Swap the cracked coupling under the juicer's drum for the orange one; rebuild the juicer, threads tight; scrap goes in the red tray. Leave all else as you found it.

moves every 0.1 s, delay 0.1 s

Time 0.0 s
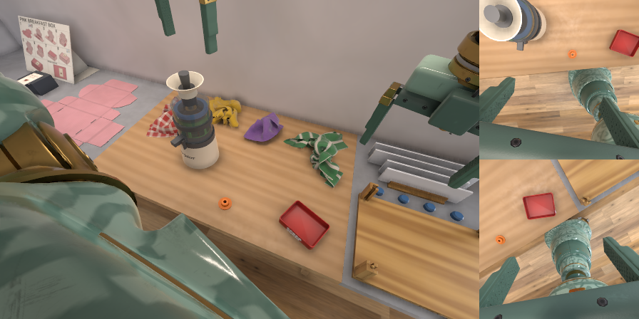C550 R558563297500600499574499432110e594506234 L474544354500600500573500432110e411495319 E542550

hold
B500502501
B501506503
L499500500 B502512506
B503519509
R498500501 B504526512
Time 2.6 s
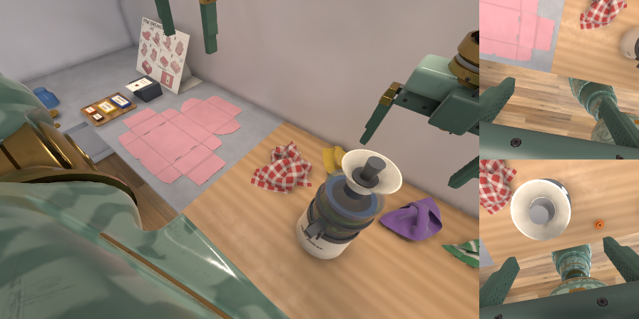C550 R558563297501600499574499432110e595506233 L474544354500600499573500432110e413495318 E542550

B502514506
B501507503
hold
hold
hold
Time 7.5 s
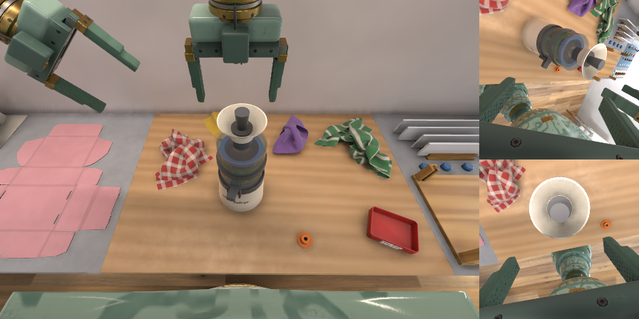C555 R496562322501600500600499500110e565505300 L445560327564576499576436506110e369535272 E500554

L511495503503503505500e509486510
L507496501502502504500e506489506
L504498500
hold
L501499500
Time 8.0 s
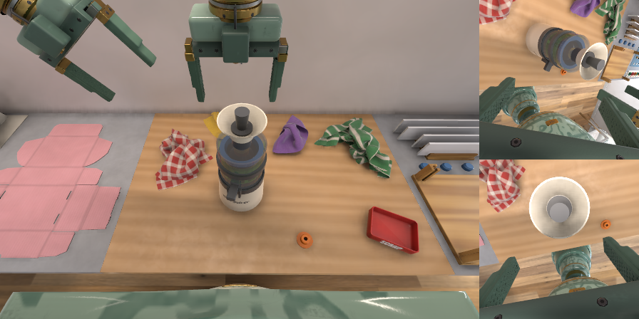C555 R496562322501600500600499500110e565504300 L451557329557582499582443499110e373528277 E500554

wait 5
L500499499
hold
hold
hold
R510504500500504500496 L509506501500500499484
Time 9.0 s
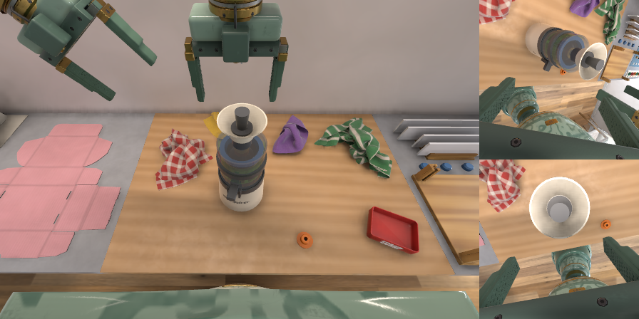C555 R496562322501600500600499500110e565504300 L452557329557582499582443499110e373528277 E500554

R521508501500508501490 L520513502500500497460
R535514503500512501500 L532521505500500495460
R544517504500516500493 L540526507501500493460
R549519503500518500500 L543529508501500492465
R549519503500519500493 L541528507500500491481
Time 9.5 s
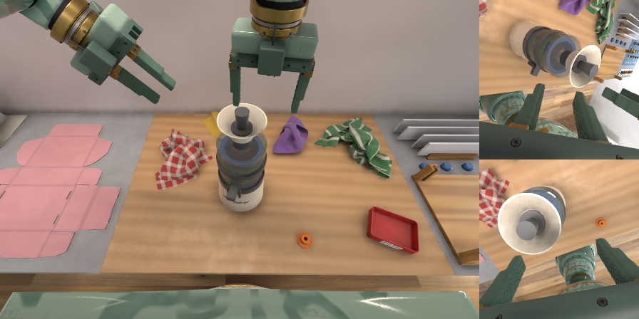C555 R511568323500600500598500480093e577507299 L465567331563578499578437499033e376533282 E500554

R550520503500519500500 L533522505500499493500
R550520503500519499493 L524515504501499495500
R550520503500518499500 L513507502
R550520503500518499494
R548519503500518500500 L500500499
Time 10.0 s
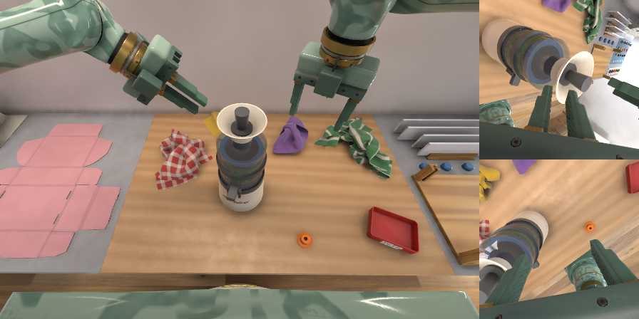C555 R534577325500600500587500451079e599515291 L478575333570572499572430499019e383540289 E500554

R545518502500517500497
R536514502500514499500
R526510501500510499500
R513505501
hold
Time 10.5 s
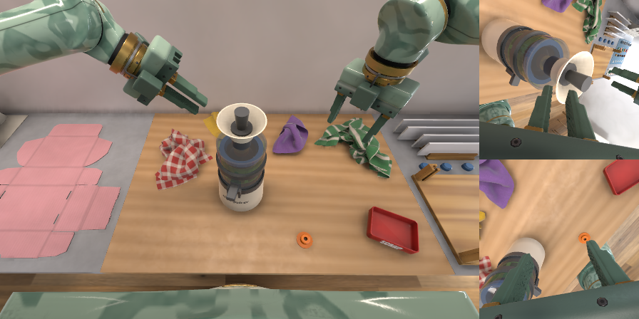C555 R555586326500600500571500430070e612521282 L478576333570572499572430499019e382540289 E500554

hold
hold
hold
hold
R500499499500523500500 L507507499
R500500499500547500500 L515515498
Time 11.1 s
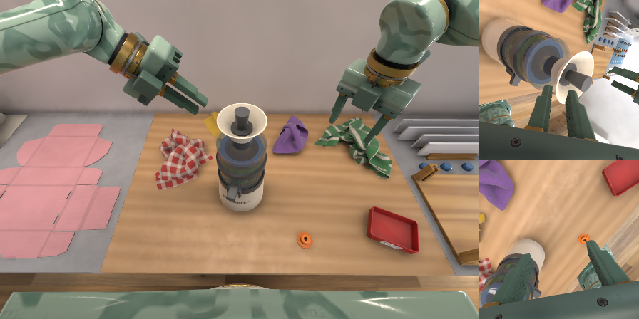C555 R556586326500600500570500429070e613521281 L478576333570572499572430499019e383540289 E500554

R500500500500557500500 L520520498
R501500500500557501500 L520519498
R500499500500557501500e502503499 L517517498
R500500499500553500500 L513513499
R500499499500534500500 L507508500
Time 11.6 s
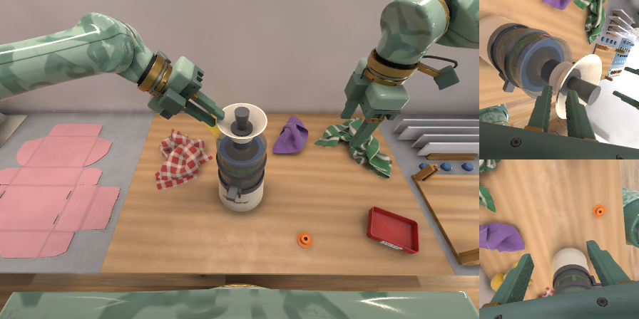C555 R556586326500600500494500400070e614524281 L486584332570572499572430499019e388544293 E500554

R500500499500514500500
hold
hold
hold
hold
R500499500 L500499499500500500481
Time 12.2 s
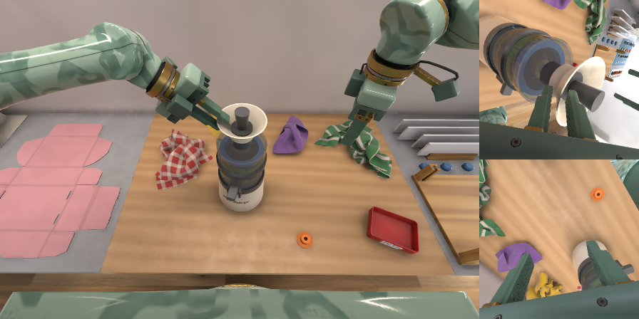C555 R556586326500600500455500411070e614525282 L489587332570572499572430499019e389546294 E500554

hold
hold
hold
R500500499500512500500 L501498500
R500500499500534500500 L501495500
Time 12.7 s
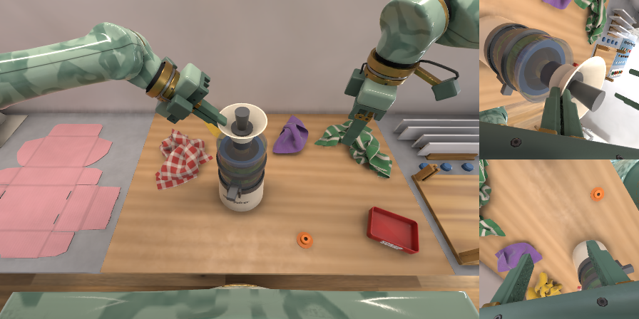C555 R556586326500600500454500411070e614524282 L489587332570572499572430499001e389546294 E500554

R500500499500551500500 L501492500
R501499500500556500500 L500491499
R501500499500545500500 L500495499
R500500500500523500500
hold
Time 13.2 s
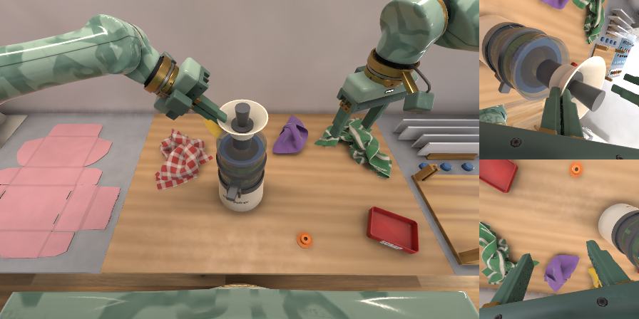C555 R556586326500600500404500471070e614527282 L489584332570572499572430499001e389544294 E500554

hold
R500499499
hold
hold
R500499499
hold
R500499499
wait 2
R500500499500518500500 L500491500
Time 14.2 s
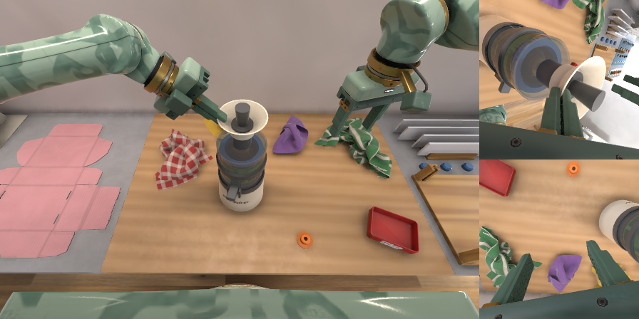C555 R556586326500600500404500473070e614528282 L489584332570572499572430499001e389544294 E500554

R500500499500537500500 L500481500
R500499499500546500500 L500472499
R500499499500547500500 L499468497e497481498
R500500499500546500500 L492469489e490482492
R500500499500546500500 L485475478e483485485
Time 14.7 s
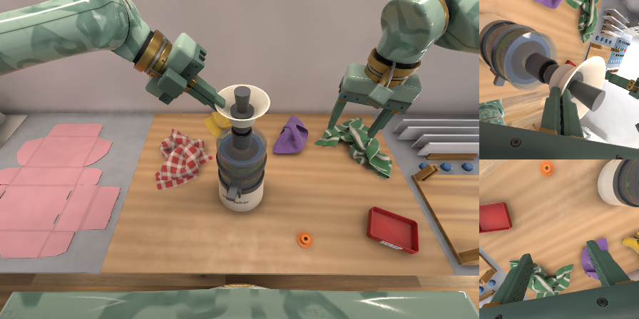C555 R556586326500600500405500532070e614530282 L489574332570572499572430499001e389539294 E500554

R500499500500546500500 L478495469
R498498500500544500500 L475516465
R488497500500531500500 L475533466
R475494502500518500500 L477539469
R460491504500512500500 L479542471
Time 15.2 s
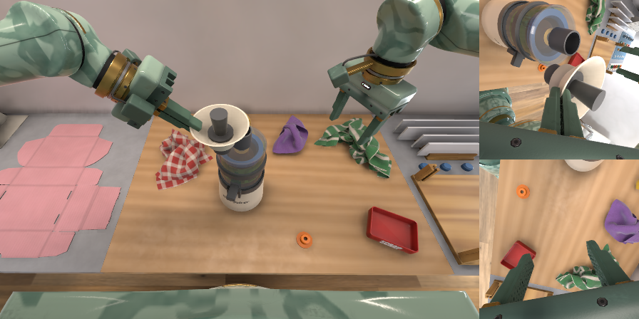C555 R554586326500600500452500588070e614533284 L478576318570572500572430499001e376539283 E500554

R450488506500513500500 L480543473
R445487506500514500500 L481545475
R444486505500515500500 L482546476
R444486505500515500500 L484547478
R444486505500515501500 L486547480
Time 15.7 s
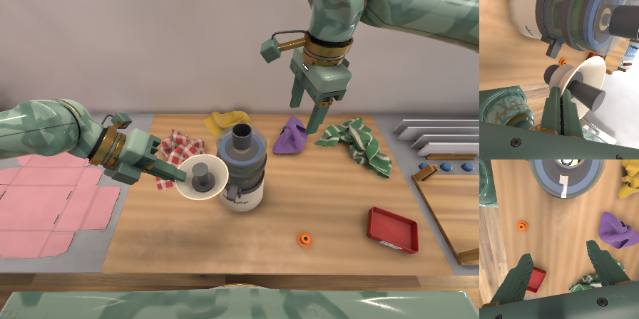C555 R527579329501600499478501598070e595531298 L467601303570571499571430499001e367549268 E500554

R445486505500515501500 L488549483
R448487505501514501500 L490550486
R457490504501512500500 L491553488
R470493503500508500500 L493552491e505517502
R486496502500504501500 L496551494
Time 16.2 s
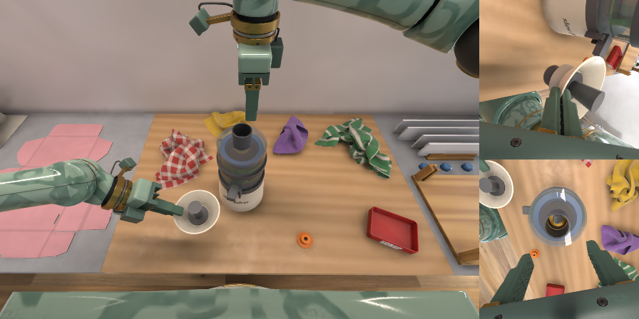C555 R501573332501600500502500600070e570528306 L462628295570571499571430499001e366558262 E500554

L498548497
L499538498
L499526499
L499513499
hold
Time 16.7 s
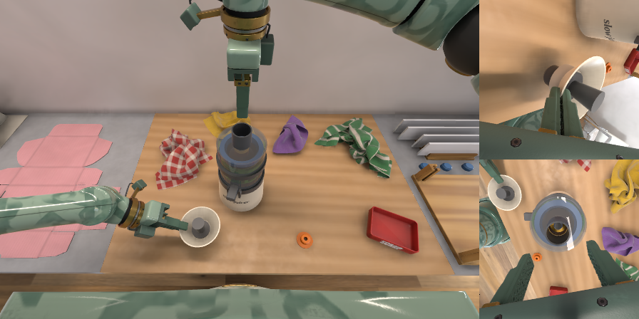C555 R499572332500600500505500600070e566527307 L461648294570571499571430499001e370567264 E500554

hold
L500499500
hold
hold
R500500500 L500499500
hold
hold
L500499500
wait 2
R500500500500509500500 L500507500
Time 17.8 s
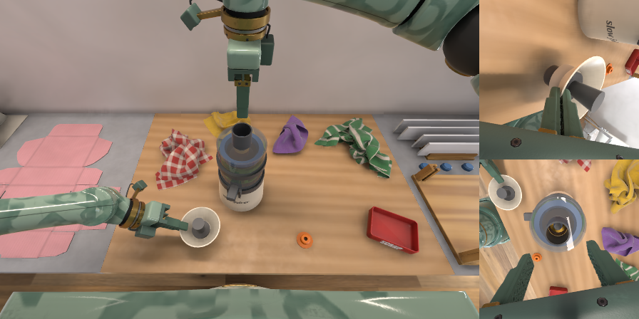C555 R499572332500600500504500600070e566528307 L460648294570571499571430499001e370567264 E500554

R500501500500516500500 L500514500
R500509499500513500500 L500519499
R500518498 L501519500
R500529498 L500519499
R499534498 L500516499
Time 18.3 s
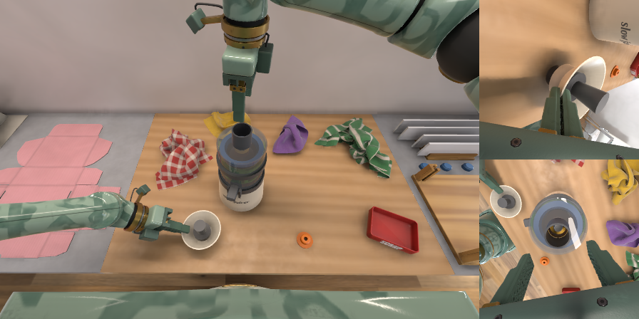C555 R498576332500600500520500598070e567531307 L461655294570571499571430499001e373572265 E500554

R499534498 L500511500500500500500
R500532498 L500507500
R500530499
R500527499 L500503499
R500523500
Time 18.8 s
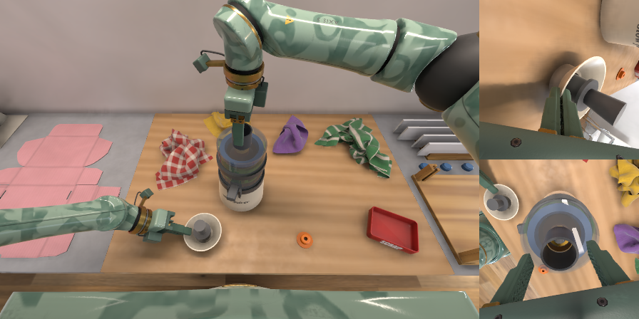C555 R498593332499600500520500598070e567542308 L461660294571571499571429499001e374575265 E500554

R500519500
R501511500
hold
hold
hold
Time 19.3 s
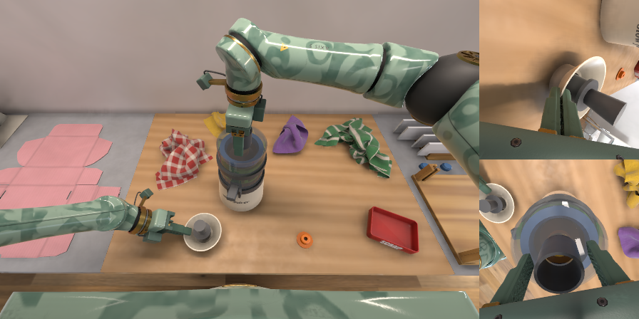C555 R498601332499600500520500598070e567547307 L461660294571571499571429499001e374575265 E500554

R500499500500500499500 L500502499
R500499500500500499460 L500501499500500501518
R500500500500500500460 L500500499
R500500500500500500460
R500500500500500500490
R500500500500497500490 L498499500
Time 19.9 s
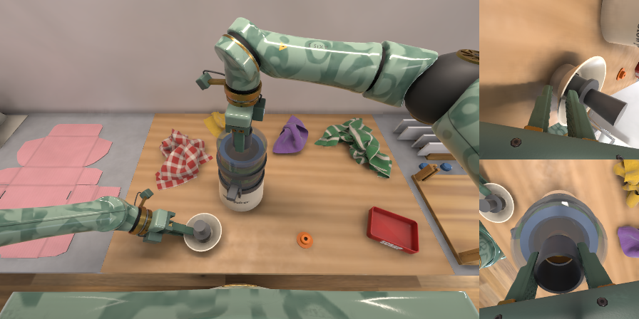C555 R498601332500600500520500598047e567546307 L461660294570571500571430499019e374575265 E500554

R500499500500479500490 L492493500
R500499500500459500500 L485485501
R500499500500448500500 L481474504500500503500
R500499499500446500500 L479466508500500506500
R500499499500446500500 L483460515499500510500
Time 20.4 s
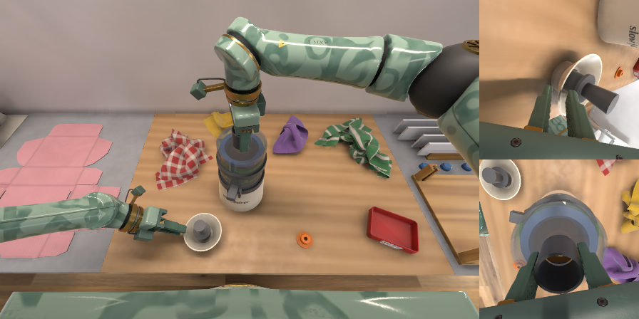C555 R498601332500600500473500596047e567543308 L455654295569572500572431499019e371570262 E500554

R500499499500447500500 L489457520499500513503
R500499499500447501500 L492455522500500515500
R500499499500447500500 L492454523500500516500e501474516
R500499499500447500500 L491454523500500516500
R500499499500447500500 L492455523500500516500
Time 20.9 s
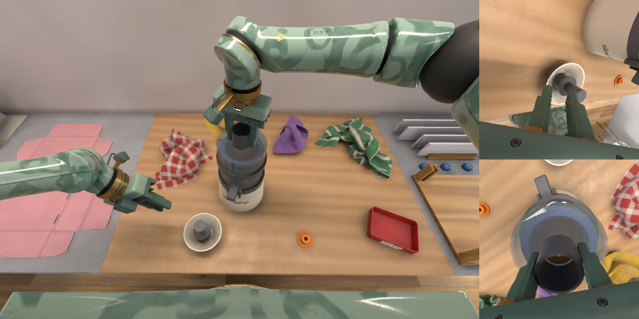C555 R498601332500600500405500531047e566537308 L449632305550586500586450499022e367555266 E500554

R500499499500446500500 L492453522500500516500
R500499499500447500500 L491453522499500516500
R500498499500448500500 L491453522499501516500
R500498499500447500500 L492453523500501516503
R500498499500447500500 L492454522500500515500
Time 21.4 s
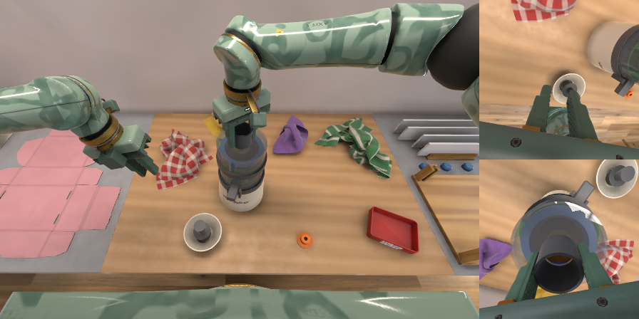C555 R498601332500600500415500448047e566532308 L444611315527596500596473499022e372543276 E500554

R500498499500447500500 L493457520500500514500
R500498499500447500500 L494466515499500512500
R500498499500447500500 L496476510499500509500
R500498499500447500500 L498488505
R500497499500447500500
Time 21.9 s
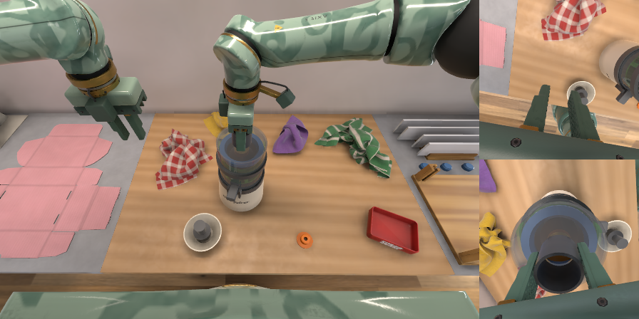C555 R498600331500600500503500400047e564528307 L440589326501600500600499499025e380529285 E500554

R500497500500447500500
R500496500500447500500 L500500499
R499496500500447500500
R499495500500446500500
R499495500500447500500
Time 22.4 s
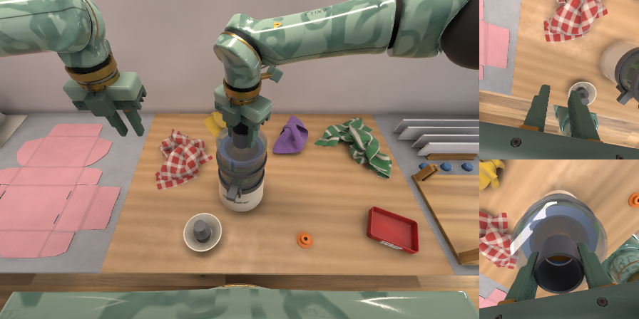C555 R498600331500600500584500446047e564525307 L440588327500600500600500499025e380529285 E500554

R499494500500451500500
R499494500500468500500 L500499499
hold
R501500499
hold
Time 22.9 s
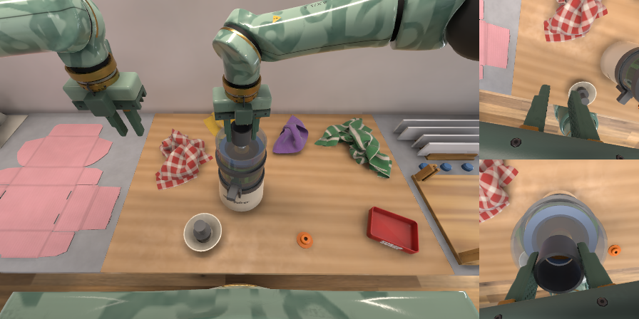C555 R498599332500600500600500510047e563523306 L440588327500600500600500499025e380529285 E500554

hold
hold
L500500499
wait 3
R500488499500503501500
R500476499500507501500
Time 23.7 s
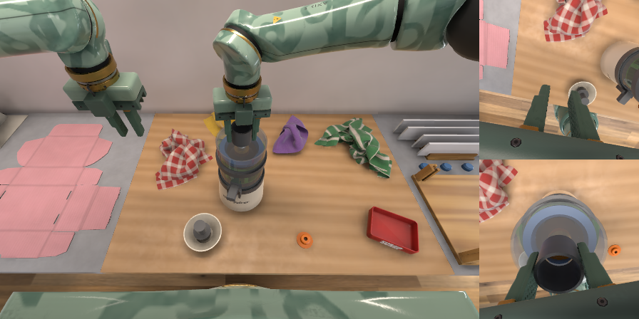C555 R498599331500600500600500509047e563523306 L440588327500600500600500499025e380529285 E500554

R500465500500510500500
R501460500500512500500 L502500499
R507460501500513500500 L509502500
R516467501500514500500 L519504502
R533481504500516500500 L532507504
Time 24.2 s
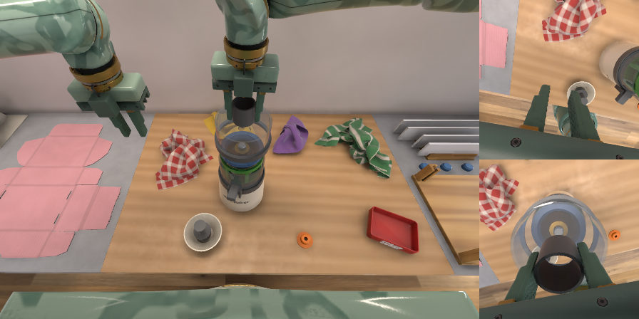C555 R500581332500600500599500489047e566514304 L442589327500600500600500499025e381529286 E500554

R547495507500517500500 L541509505
R553506508500517500500 L546511506
R553512507500518499500 L548511506
R550517506500518499500 L548511505
R548521506500518500500 L548511505
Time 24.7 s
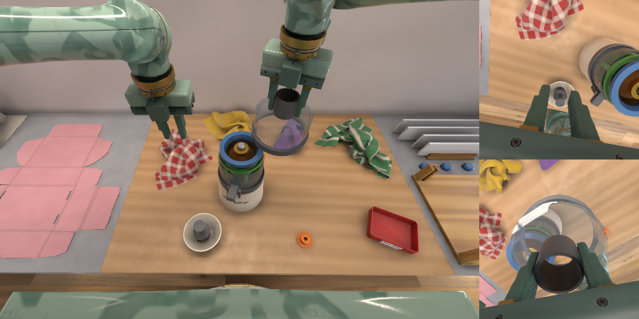C555 R524581335500600500591500459047e583512298 L464594329500600499600500499025e396529298 E500554

R546526506500518500500 L547511505
R543529506500518500500 L543510505
R540534505499518499500 L533507504
R536537504500518499500 L522505503
R533541504500517500500 L511502501
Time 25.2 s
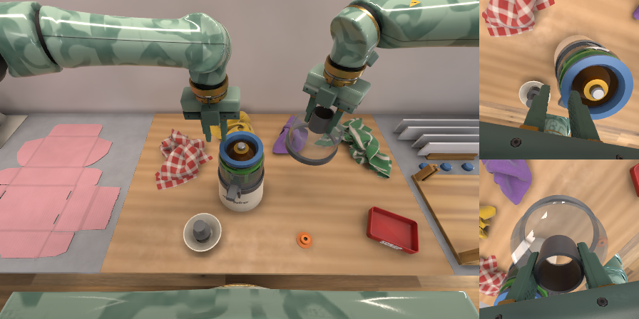C555 R546597338500600499573500431047e599521293 L485599332500600499600500499025e417532307 E500554

R532543504500516500500 L504500500
R530544503500516500500
R528544503501517499500
R527544503500517499500
R526545503500516500500
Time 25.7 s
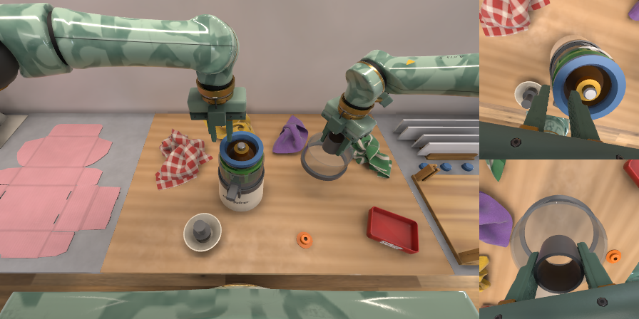C555 R562620340500600500548500412047e606534291 L487600332500600500600500499025e420532308 E500554

R523545503501516500500
R519543502501515500500
R512535501500512500500
R505525500500508500500
R501512500501504500500
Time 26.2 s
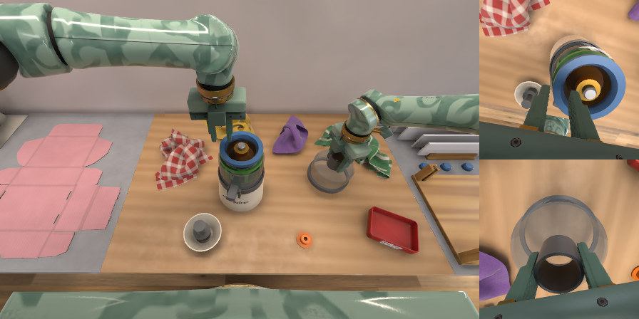C555 R572642342500600499525500403047e606548290 L487600332500600500600500499025e419532308 E500554

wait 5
R499499500
hold
hold
hold
R500507499 L501507499
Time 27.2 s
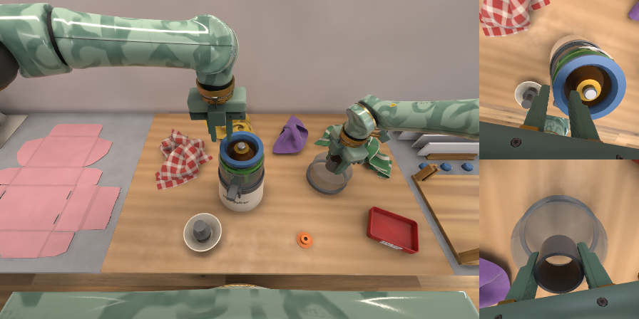C555 R572644342500600500522500403047e606550290 L487600332500600500600500499025e419532308 E500554

R500514499 L501514499
R500515499 L501520499
R500509501 L500521500
L499519500
R500501499 L499515500
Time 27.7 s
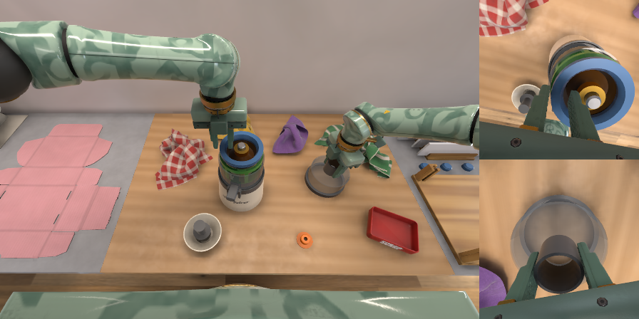C555 R572650342500600500523500403047e604553291 L487607332500600499600500499025e420537308 E500554

R500501499 L500509499
hold
hold
L500499500
R500501499500500500523 L500499500500500500475
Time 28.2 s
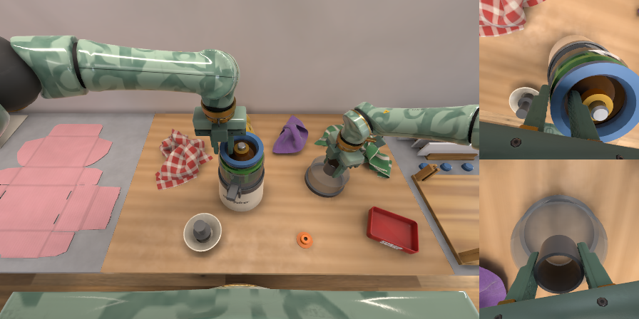C555 R572650342500600500523500403047e604553291 L487612332500600500600500499025e421540308 E500554

hold
hold
hold
R500498499500501500500 L500498500
R500488500500504500500 L500489500
R500476500500508500500 L499477499
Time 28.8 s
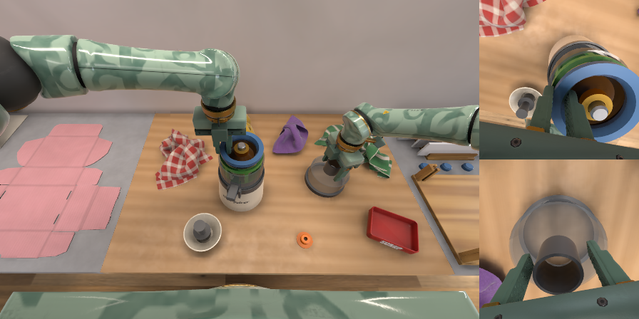C555 R572650342500600500522500403070e604554291 L487611332500600500600500499017e421540308 E500554

R499465500500511500500 L496467498
R497459499500514500495 L490463496
R484459497500516500500 L474473491
R470463495500518500495 L457488487
R458467494500518500500 L449503485500500500500
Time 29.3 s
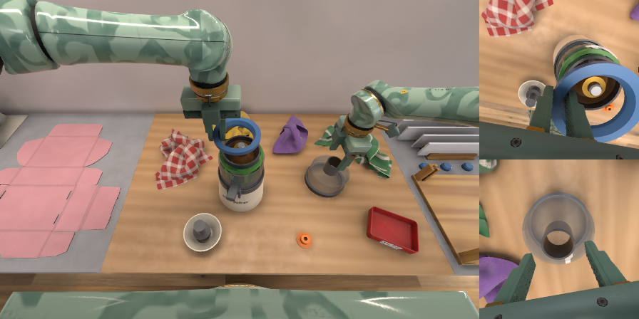C555 R570633342500600500501500400065e607544289 L482597330500600500600500499016e414530306 E500554

R453468494500518500495 L449512485
R453469493500519500500 L454523486
R454470493499519500495 L459532488
R453470493499518500500 L463538489
R452470493500518501494 L465542490
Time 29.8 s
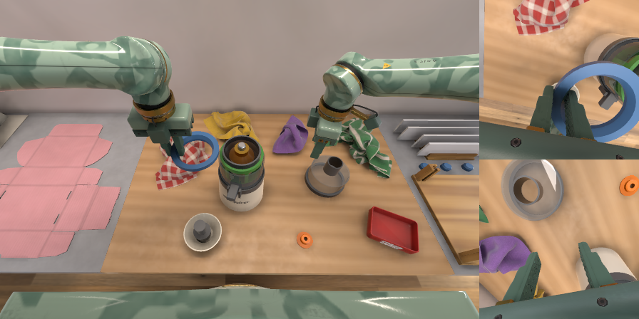C555 R549618339500600501471501404050e600537295 L460603324501600500600499499016e392535296 E500554

R452470493500519501500 L466542490
R452472492500519500495 L466542489
R450476492500519500500 L466541489
R449483492500519501495 L466542490
R448490492500518501500 L466541490
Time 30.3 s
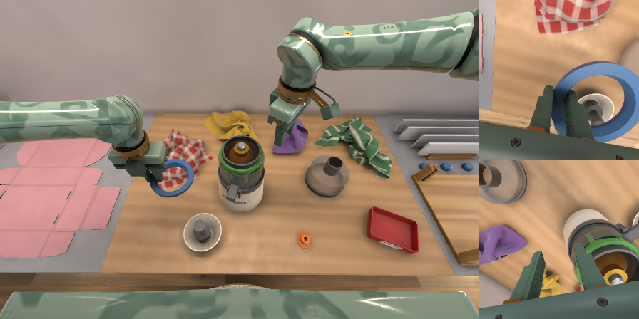C555 R524603335501600500441501419039e585531303 L442625319500600500600500499016e380548286 E500554

R451496492499517500500 L467541490
R460499493500513500500 L467541490
R471500495500510500500 L467541490
R486499498 L468539490
R496499499500502501497 L470537490
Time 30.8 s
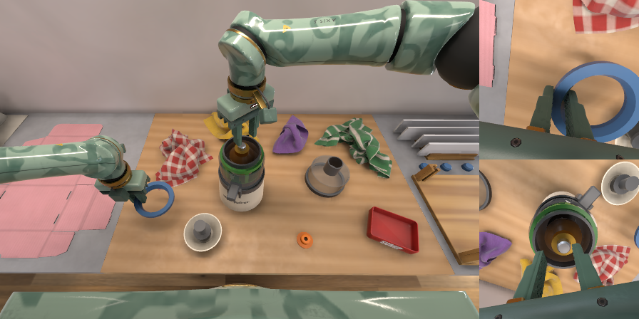C555 R499599332501600500419500441034e567532307 L422649314501600500600499499016e374557275 E500554

L476529492
L483520495500500501500
L491510497
R500500500
hold
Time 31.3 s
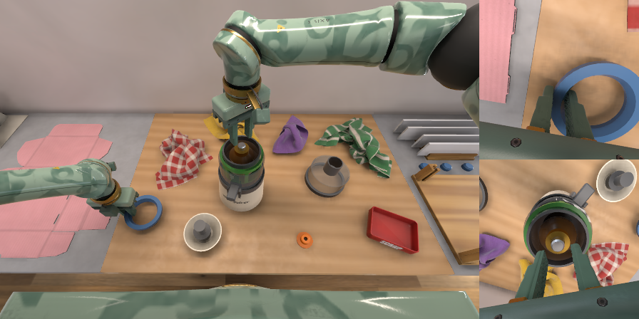C555 R498599331500600500418500443031e566532308 L411663311500600500600500499016e372562271 E500554

hold
L500499500
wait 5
R501500499
hold
hold
hold
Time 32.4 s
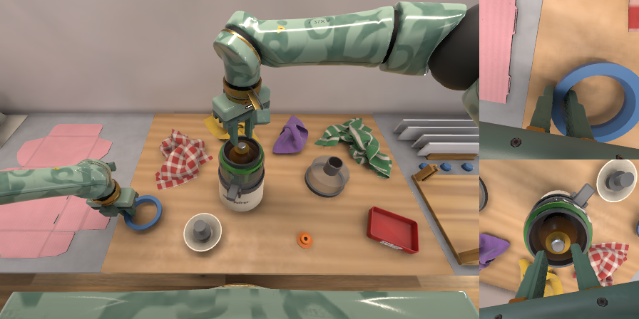C555 R498599331500600500418500442031e566533308 L411663311500600500600500499016e372562271 E500554

R502508500 L500508500
R503516500 L501515500
R502519500 L501515500
R501516500 L500508500
R500510499 L500503499
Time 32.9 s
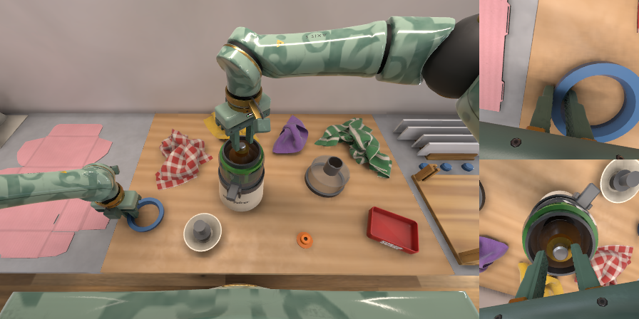C555 R499605331500600500418500443031e566536308 L411668311500600500600500499017e374564272 E500554

hold
hold
hold
R500499500500500500469 L499501499500500501510
hold
hold
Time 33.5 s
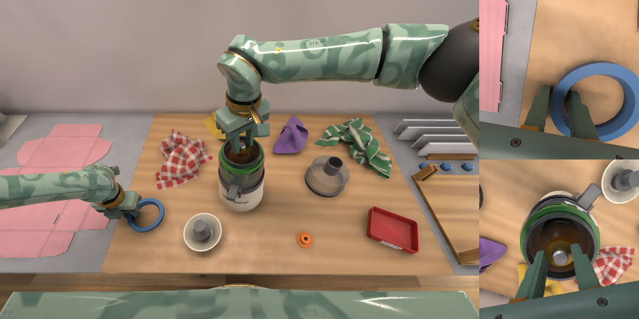C555 R499607332500600500418500443031e566537308 L411668311500600500600500499026e374565272 E500554

hold
hold
hold
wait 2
R501500500501488500500 L499495499500503500500
R501500500501467500500 L499485499500506500500
